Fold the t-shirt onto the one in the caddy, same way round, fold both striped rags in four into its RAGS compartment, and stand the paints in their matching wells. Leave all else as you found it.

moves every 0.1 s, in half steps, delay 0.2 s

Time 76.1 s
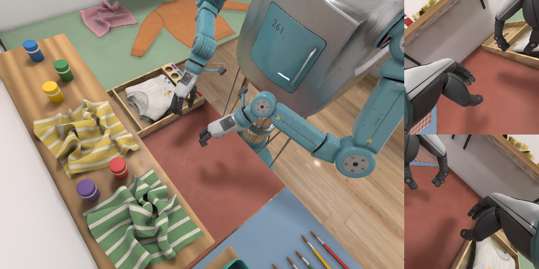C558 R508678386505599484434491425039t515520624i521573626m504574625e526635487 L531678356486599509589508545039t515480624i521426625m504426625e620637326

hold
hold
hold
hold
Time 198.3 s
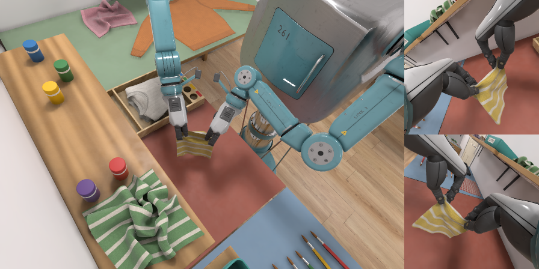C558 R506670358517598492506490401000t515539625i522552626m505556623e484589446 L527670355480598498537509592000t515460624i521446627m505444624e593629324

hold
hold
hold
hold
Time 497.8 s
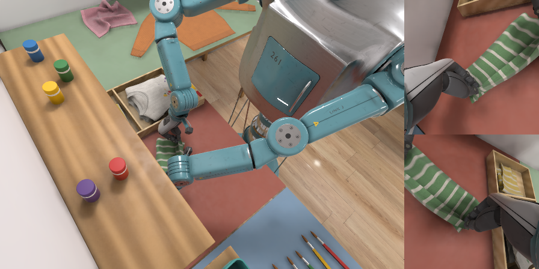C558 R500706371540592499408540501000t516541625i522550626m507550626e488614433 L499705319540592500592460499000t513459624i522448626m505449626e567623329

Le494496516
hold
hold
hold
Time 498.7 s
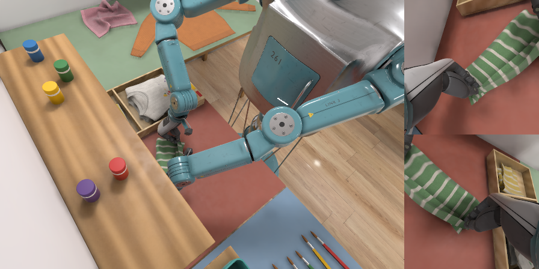C558 R500707371539592499408539501000t516541625i522550626m506550626e489615433 L499707319539592499592461499000t513459624i522448626m505449626e565622335

Rt500485500i500515501m500513500 Lt503515500i501485500m500484500
Rt501483500i500517500m500516501 Lt502518501i500485500m500485501
Rt500489501i500510500m500508501 Lt500511500i500492499m500492500
Rt500496500i500503499 Lt500503500i500498500m500498500
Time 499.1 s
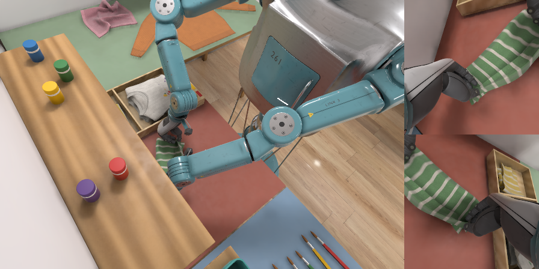C558 R500707371539592499408539501014t515532624i521562626m504561625e489615433 L499707319539592499592461499016t515468624i521437626m504437625e565622335

hold
Rt500501500
hold
hold
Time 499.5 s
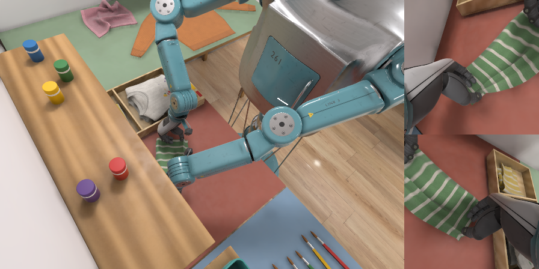C558 R500707371539592499408539501027t515525624i521568625m504568625e489615433 L499707319539592499592461499027t515474624i521432626m504432625e565622335

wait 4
R502492500500500504500 L492490498500500504500e519508452
R502482500500498508500 L496482500502500506500e540514407
R502472498500496512500 L504474498502496510500e552512397
R500466498500494516500 L506468500500494514500e552506413
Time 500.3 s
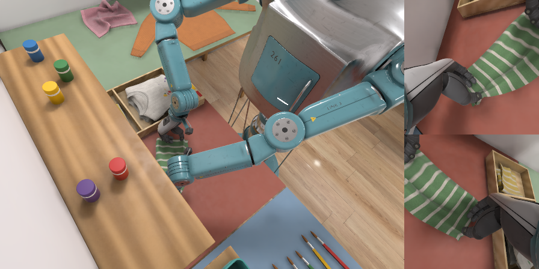C558 R500706372538593499407538501027t515526624i521568625m504568625e489615433 L498705319537593499593463499026t515474624i521433626m504432625e566623332

R496462498500492520500 L506460502500490518500e551498425
R492462496500488520500 L510458502500488520500
R490464496500488518500 L512462500500488520500
R488470496498488516500 L512470500500490516500
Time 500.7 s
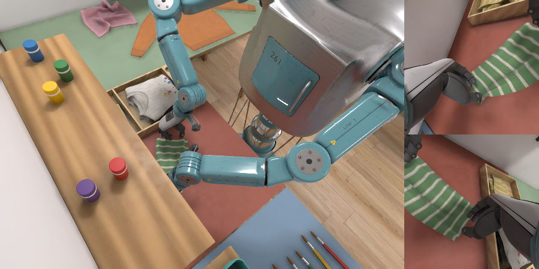C558 R499698371526597501403526496027t515526624i521568625m504568625e487611432 L499698319527596501596473504026t515474624i521433626m504432625e577624312

R488478496498490514500 L510478500500492512500
R488484498500494510500 L508484500500494510500
L506492500
hold
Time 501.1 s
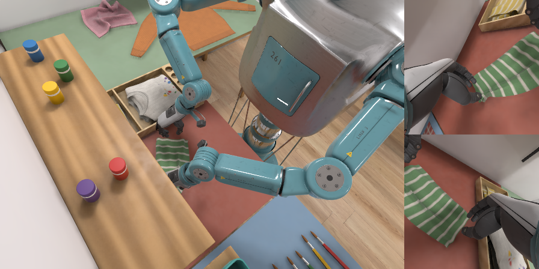C558 R496693370515599502402515488027t515526624i521568625m504568625e487607431 L501692319515599502598484511026t515474624i521433626m504432625e585623302

R500500500
hold
hold
Re502524514
Re507550530
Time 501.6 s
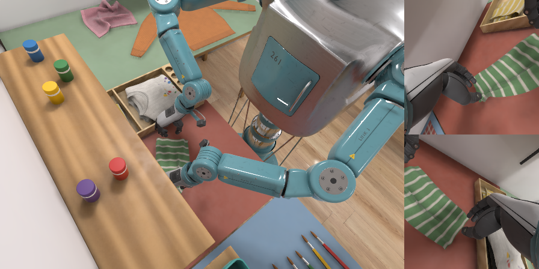C558 R495692370514599502402514488027t515526624i521568625m504568625e487607431 L502692319514599502598486512026t515474624i521433626m504432625e587624301

Re513564536
Re517564534
Re521564530
Re525562528
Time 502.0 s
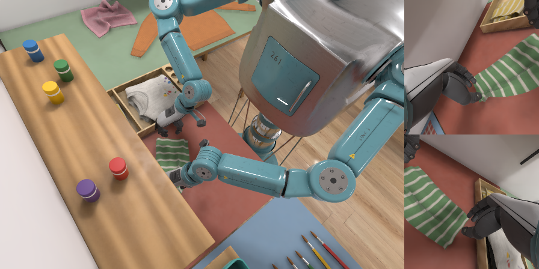C558 R495692370514599502402514488027t515526624i521568625m504568625e488615436 L502692319514599502598486512026t515474624i521433626m504432625e587623301

Re528562523
Re532560521
Re536560517
Re540558513
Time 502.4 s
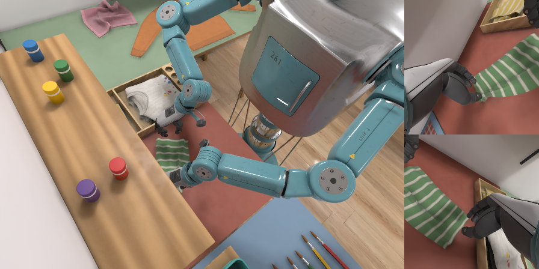C558 R495692370514599502402514488027t515526624i521568625m504568625e493629442 L502692319514599502598486512026t515474624i521433626m504432625e587624301

Re544556511
R498500498498496502500t500495500i500505500m500505500e536540507 L502498502500498500500t500505500i500495500m500495500
R494498496498492502500t500489500i500511500m500511500e516516508 L506498502500494502500t500511500i500489500m500489500
R490496490496486502500t500489500i500511500m500511500 L510496504500488504500t500511500i500489500m500489500
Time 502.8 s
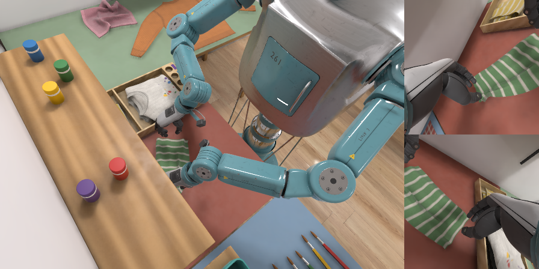C558 R495692370514599502402514488027t515526624i521568625m504568625e501641445 L502692319514599502598486512026t515474624i521433626m504432625e587624301

R486494486494482504500 L514494508502484506500t500508500
R484492484494476504500 L516492510502480506500
R480490484494474504500 L520492510502476508500
R478492482492472502500 L520494512502474508500
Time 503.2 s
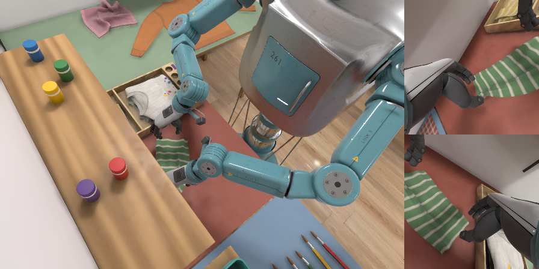C558 R493691368512599501404511476049t515515624i521579625m504579626e503642447 L504691320511599504597489521049t515485624i521421626m504421625e590624300

R480494482492470502500 L518496512502476508500
R480494482492470504500 L516494512502476508500
R482496484492472504500 L516496512502476508500
R484496484492472504500 L516498512502474508500
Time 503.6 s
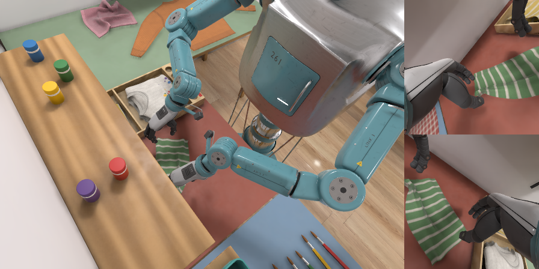C558 R488689364509600498411508456050t515515624i521579625m504579626e500639450 L508689322504600507592494539050t515486624i521421626m504421625e594627298

R484496484492472504500 L514498514502474508500e508514504
R484498484492472502500 L512498514502476506500
R484500484492470500500e486480510 L512500512502476506500
R486502484494470498500 L510502512502476506500
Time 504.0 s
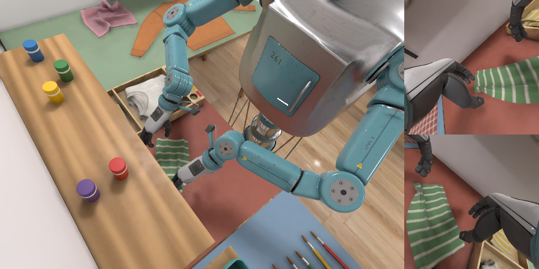C558 R484689361507600494422502438050t515515624i521579625m504579626e498637452 L511689325496600508583499555050t515486624i521421626m504421625e597631299

R488502484496470496500 L510502516502476504500
R490502480498470496500 L506502518502478504500
R490504478498472496500 L502504520504478504500
R492506476498472494500 L500506522504476504500
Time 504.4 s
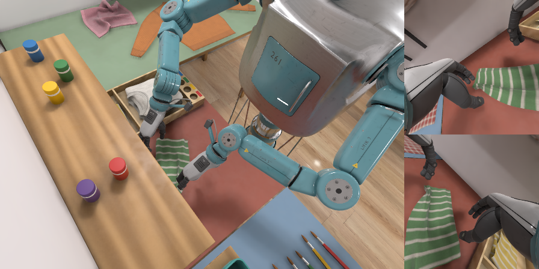C558 R482689357511599493438501422050t515515624i521579625m504579626e495633453 L513689328491599509572501569050t515486624i521421626m504421625e598635301

R492504476496470494500 L500508524504476504500
R494506478496470496500 L498506524502476504500
R498508478498470496500 L496508522502476504500
R500508478498470496500 L494508520502478504500e481512528
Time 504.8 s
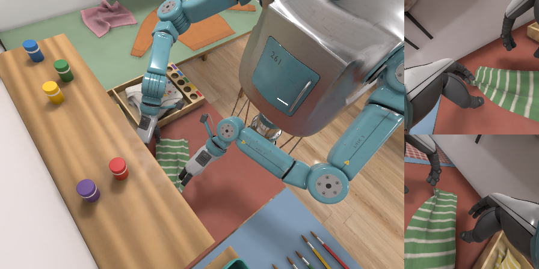C558 R480690352516599493456501410050t515515624i521579625m504579626e493630449 L513690333486598510559500581050t515486624i521421626m504421625e596639306

R502508480498470496500 L492510520504478504500e481510528
R504510482498470496500 L490510520504476504500
R508510484498470496500 L488510518502476504500
R512512486498470496500 L486512516500478504500
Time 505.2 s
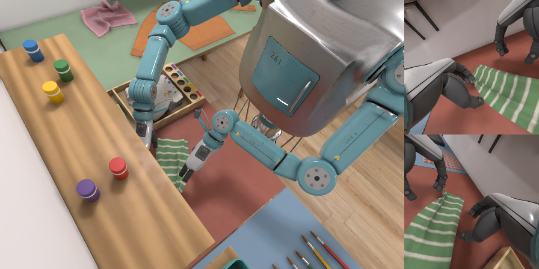C558 R480692348520598496477501403050t515515624i521579625m504579626e493629442 L511692337481598509544500590050t515486624i521421626m504421625e592642313

R516516484500470498500 L484516516500478502500
R518520484500470498500 L484520516500476502500
R516524484500470498500 L484526514500476502500
R514530488500474498500 L486530510500482502500
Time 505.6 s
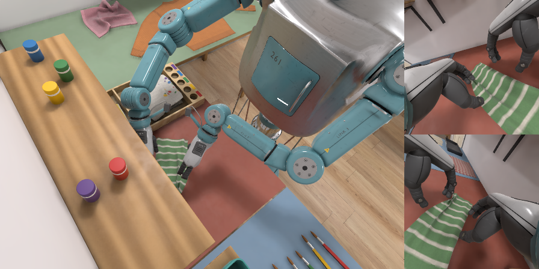C558 R483695344523597500499500400050t515515624i521579625m504579626e495630434 L508695341478597506528500596050t515486624i521421626m504421625e588644321

R512536492498482500500 L490534508500488502500e485498526
R508538498 L494536504e484492512
R504534500500498500500 L496532500500498500500e486490504
R500524502 L498524500e490492500
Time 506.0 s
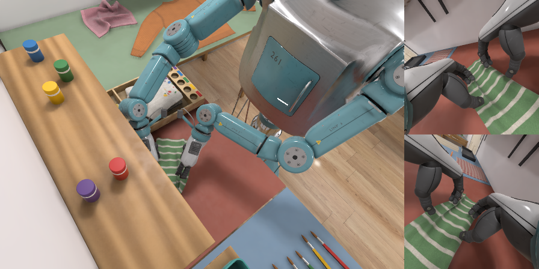C558 R486701342524597503515499401050t515515624i521579625m504579626e500632423 L505702343476597504516500599050t515486624i521421626m504421625e584645329

R500510500
hold
R500500500 L500500500
hold
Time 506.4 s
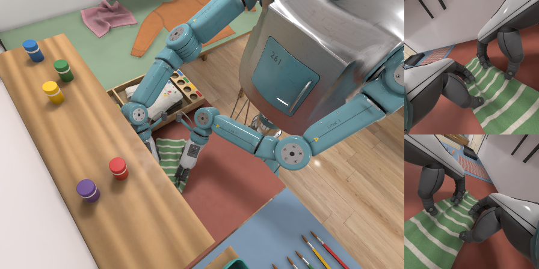C558 R486706342524597503516499401050t515515624i521579625m504579626e503633420 L505706343476597504515500599050t515486624i521421626m504421625e582644330

R502502500500498500500 L496502498
R504504500500494500500 L492504498500504502500
R504506498500494500500 L490506498500506502500
R502508498500494498500 L492508498498508502500
R500512500500494498500 L494512498498506502500
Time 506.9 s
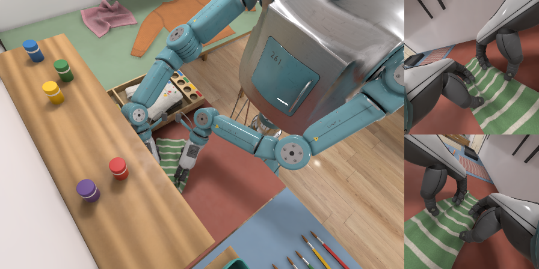C558 R487706343524597504518499402050t515515624i521579625m504579626e503633419 L504706343476597504516500599050t515486624i521421626m504421625e582644330

R500516500 L498516498
R500514500 L500514500
hold
L500502502
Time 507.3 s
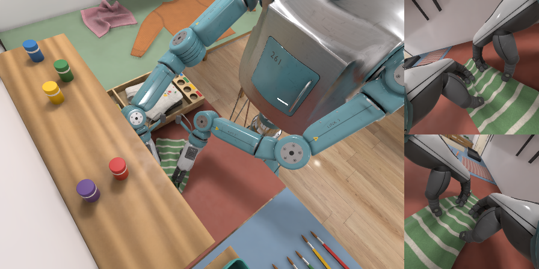C558 R487709342525597504521499402050t515515624i521579625m504579626e506632413 L503709342475597504520501598050t515486624i521421626m504421625e582644331

hold
hold
R500502500
R500504500 L500504500502500500500
R500506500 L500506500
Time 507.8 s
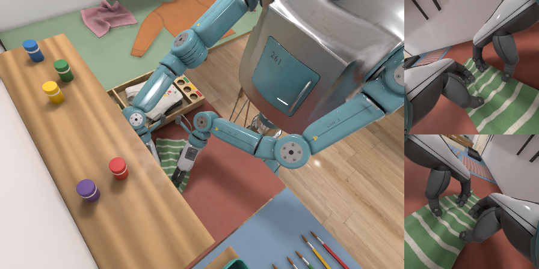C558 R487709342525597504521499402050t515515624i521579625m504579625e507632412 L503709342475597504520501598050t515486624i521421626m504421625e582644331

hold
R500506500502500500500
L500506502
R500506502
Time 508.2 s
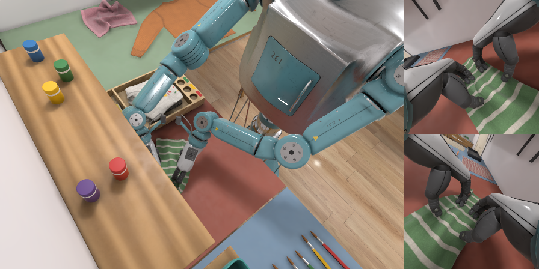C558 R487710342525597504521499402050t515515624i521579625m504579625e508632410 L503709342474597504520501598050t515486624i521421626m504421625e582644331

L500508500
Rm500502501 Lm500500501
R500508502 L500506502m500499502
hold
hold
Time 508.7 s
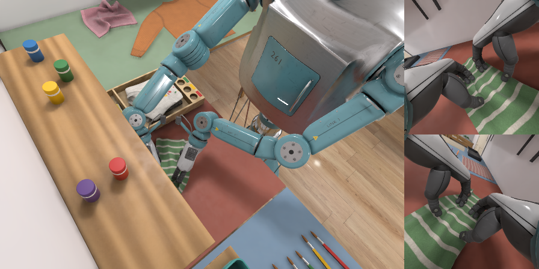C558 R487710342525597504521499402049t515515624i521579625m504578625e508631409 L503709342474597504520502598050t515486624i521421626m504421624e582644331

Rm499503501
hold
Rm499504502
R500508504500500500500
R500508504496500498500m499504502 L500506500500500500500
R500508504496500498500
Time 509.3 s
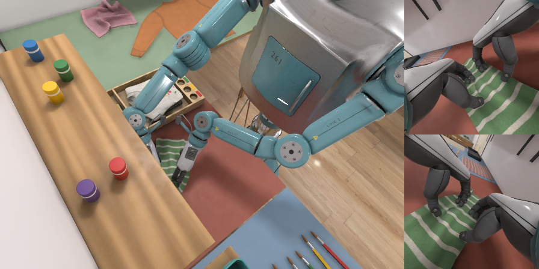C558 R487710342525597504521499402049t515514624i521579625m505578624e509631408 L503709342474597504520502598050t515486624i521421626m504421625e582644331

Rm499504502
R502506502 L500508500
Rm499504501
Rm499504501
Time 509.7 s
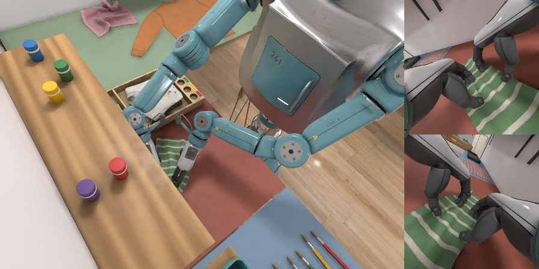C558 R487710342526597501522495402050t515514624i521579625m504579625e508631410 L503709342474597503520503598050t515486624i521421626m504421626e582644331

hold
hold
R500506502500500500500 L500506500
R500508504496500498500t500499500 L500506500500500500500
L500508500
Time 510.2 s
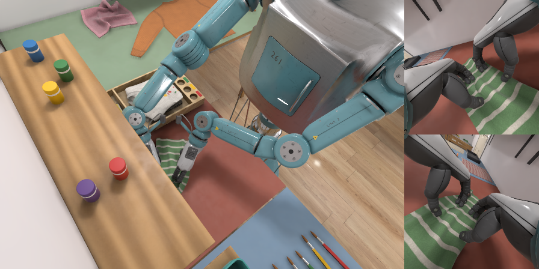C558 R487710342526597501522495402050t515515624i521579625m504579625e508632411 L503709342474597503520503598050t515486624i521421626m504421626e582644332

Rt499499500 Lm500499500
R502508502500500500500
Rm500502500
Rt499498500 L500506500m499499501
